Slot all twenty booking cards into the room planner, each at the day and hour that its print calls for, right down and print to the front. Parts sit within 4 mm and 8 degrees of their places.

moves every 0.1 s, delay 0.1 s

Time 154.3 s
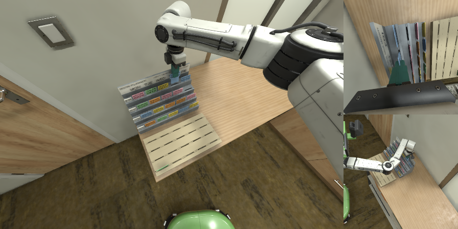C563 R504607357500600499543500410001e565541296 E496562

R500500500
hold
R500501500
R500505499
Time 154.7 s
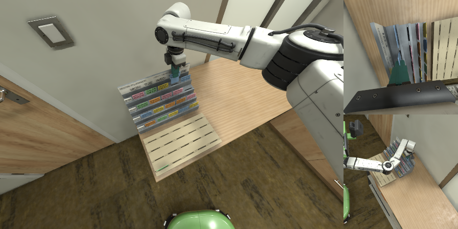C563 R504607357500600500543500410001e565541296 E496562

R500512499
R500520500
R500524500
R500521500
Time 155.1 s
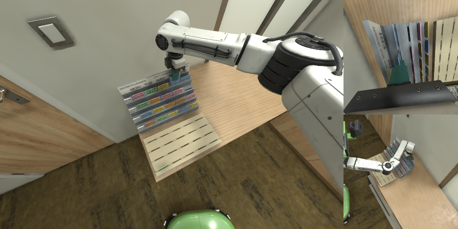C563 R504614357500600500543500410001e564544296 E496562

R500515499
R500508500
R500504500500500500515
hold
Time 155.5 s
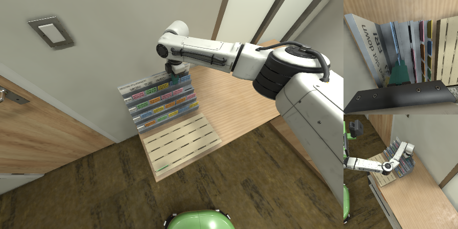C563 R504619357500600500543500410001e563548295 E496562

hold
hold
hold
hold
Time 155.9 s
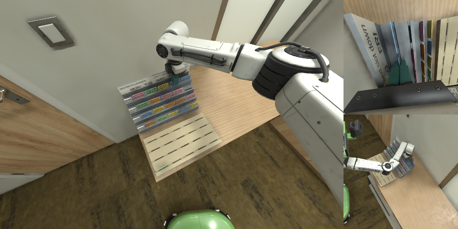C563 R505620357500600500543500410015e563548295 E496562

hold
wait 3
R500486499e503490502
R499472497e507483502
R498465486e515482501
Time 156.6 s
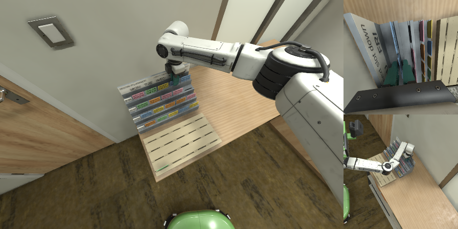C563 R504616357500600500543500410016e564545296 E496562

R496469471e524486497
R495478458e526492496
R493488449e525499494
R492497445e521503494
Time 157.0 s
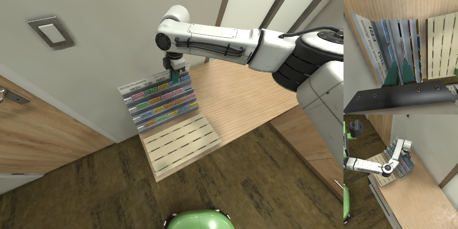C563 R502605344500600500543500410016e574541294 E496562

R493502444e517507494
R493507443e514509494
R492509444e510510495
R492511444e508512495
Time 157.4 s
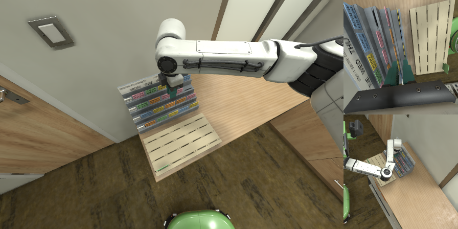C563 R499606320500600500543500410016e581544291 E496562

R492513445e503514496
R492514446e501516496
R493516446e497516497
R493518447
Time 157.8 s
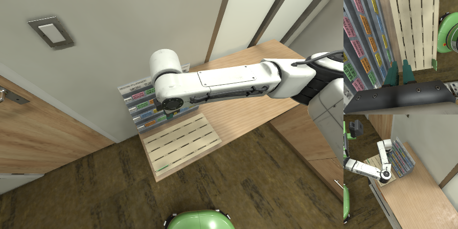C563 R496611300500600500543500410016e581549290 E496562

R493519448500500500500
R492520448
R493522449
R493526450
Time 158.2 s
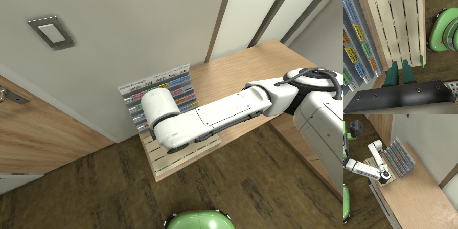C563 R492620275500600500543500410016e576560288 E496562

R494528453
R495529461
R496529471
R497524483
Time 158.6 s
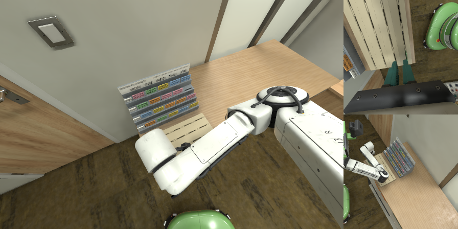C563 R490631259500600500543500410016e571569286 E496562

R499516493
R500507499
R501502500
hold
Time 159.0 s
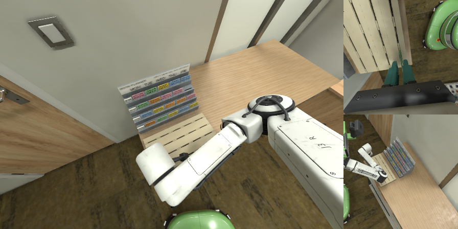C563 R489638254500600500543500410016e569574284 E496562

R500500500
R500501500
R500508500
R500516500e500503498
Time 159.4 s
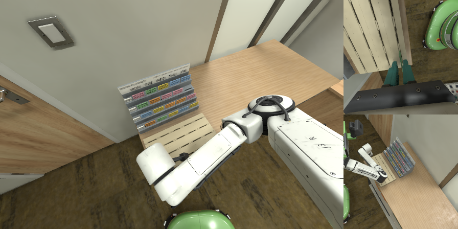C563 R489640254500600500543500410016e569575283 E496562

R500516500
R500512500
hold
hold
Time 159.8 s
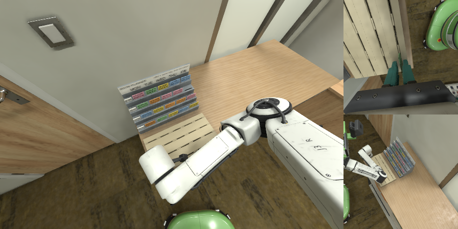C563 R489645254500600500543500410016e569576282 E496562

hold
R500500500500500500484
hold
hold
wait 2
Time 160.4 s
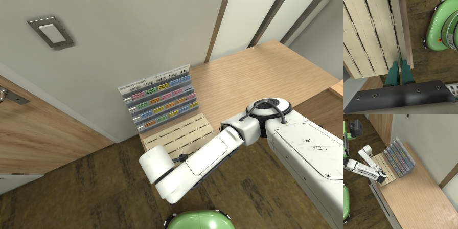C563 R489645254500600500543500410008e569576282 E496562

hold
hold
hold
R500484500
R501467501
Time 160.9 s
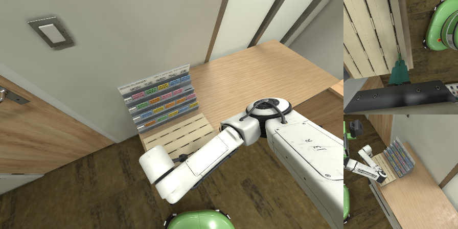C563 R489645254500600500543500410001e569575283 E496562

R502456505
R503453511
R506454520
R510459529
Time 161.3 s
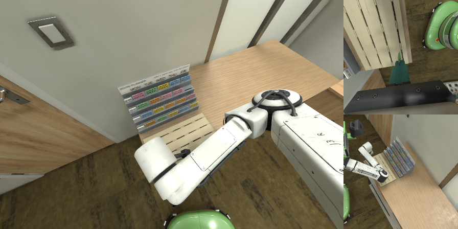C563 R490626257500600500543500410001e572566287 E496562

R513466537
R514473542
R515480546
R516485547e523477499
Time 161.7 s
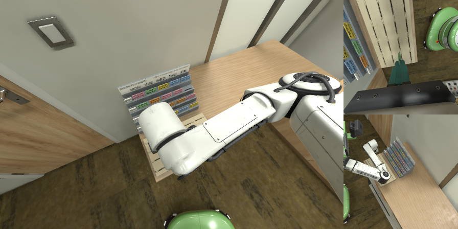C563 R496613273500600500543500410001e582555288 E496562

R516489549
R516491550
R517494550
R517497550
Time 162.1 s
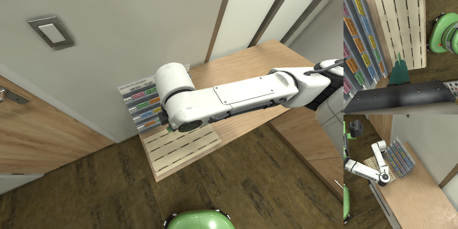C563 R503608294500600500543500410001e589548287 E496562

R517499550
R516500550e504492500
R516502550e501493501
R517504549e498495502
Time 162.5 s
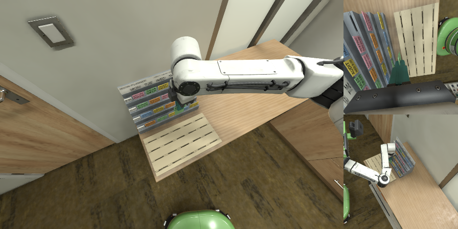C563 R510608316500600500543500410001e591545287 E496562

R517505549e495497503
R516506550e491497505
R516507550
R516508548
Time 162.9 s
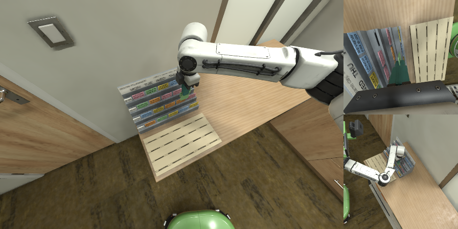C563 R517610334500600499543499410001e589544288 E496562

R515509543
R512510537
R507509524
R503507511
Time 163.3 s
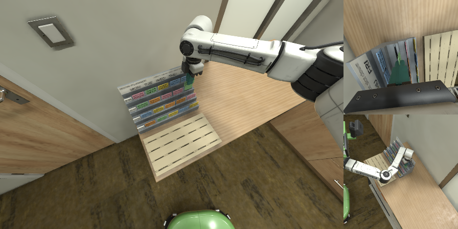C563 R524614354500600499543499410001e581546291 E496562

R501504503
hold
hold
hold
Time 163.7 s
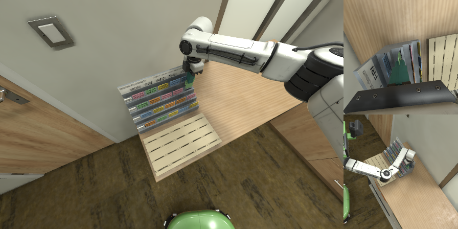C563 R524616356500600500543500410001e580546291 E496562

R500506499
R500512499e498504500
R499520499e497507499
R500524499
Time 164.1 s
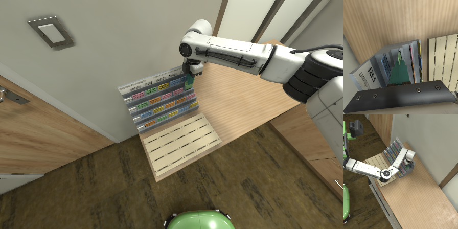C563 R524619356500600500543500410001e580548291 E496562

R500523499
R500515500
R500508500
R500504500500500500515
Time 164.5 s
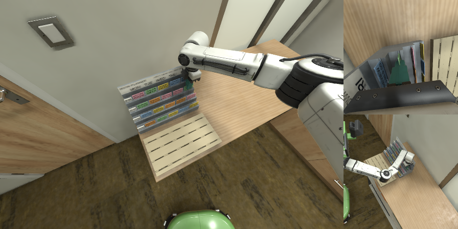C563 R524628355500600500543500410001e578552291 E496562

hold
hold
hold
hold
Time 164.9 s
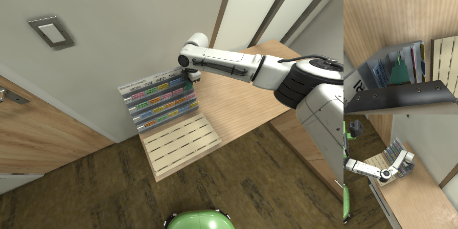C563 R524628355500600500543500410006e578552291 E496562

hold
hold
hold
hold
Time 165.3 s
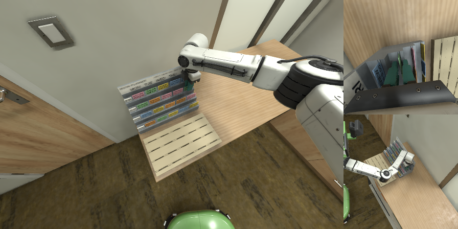C563 R524628355500600500543500410016e578552290 E496562

hold
hold
hold
R500486500
R501472498
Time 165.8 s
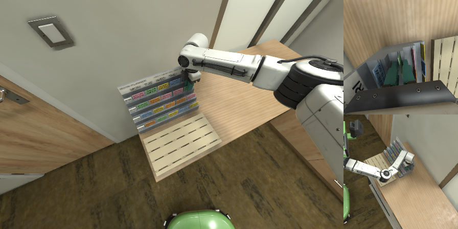C563 R524628355500600500543500410016e578552290 E496562

R508464489e521481497
R515465478e532481492
R523474468e541487485
R527488460e545496478
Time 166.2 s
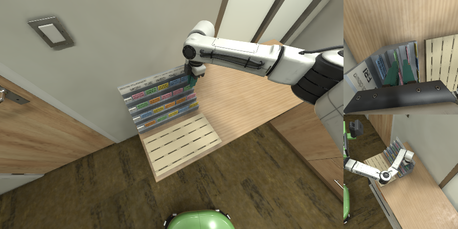C563 R528614349500600501543501410016e591545287 E496562

R530501457e544503474
R530510457e540507472
R527521460
R523529465
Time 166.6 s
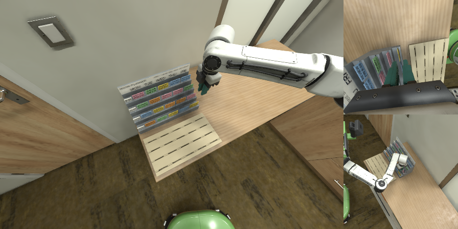C563 R539614334500600501543501410016e604546278 E496562

R516532475
R509529486
R504518494
hold
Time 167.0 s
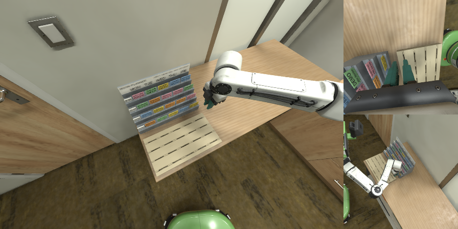C563 R546626323500600500543500410016e612553269 E496562

hold
hold
hold
R500500500
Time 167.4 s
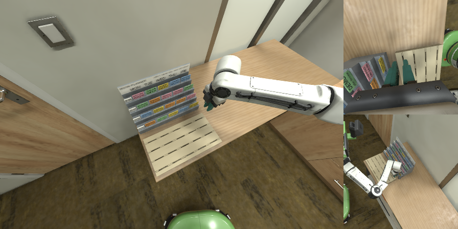C563 R546628322500600500543500410016e612554269 E496562

hold
hold
hold
hold
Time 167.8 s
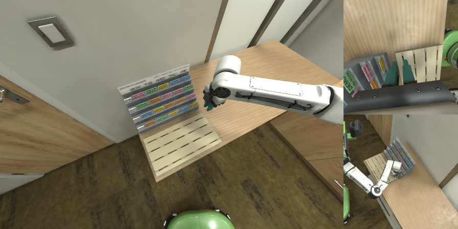C563 R546628322500600500543500410016e612554269 E496562

hold
hold
hold
hold
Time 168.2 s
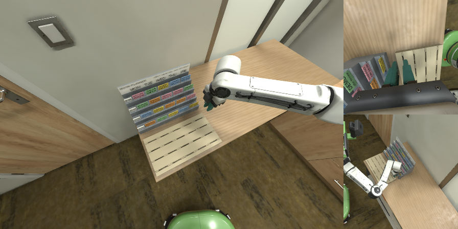C563 R546628322500600500543500410016e612554269 E496562

done
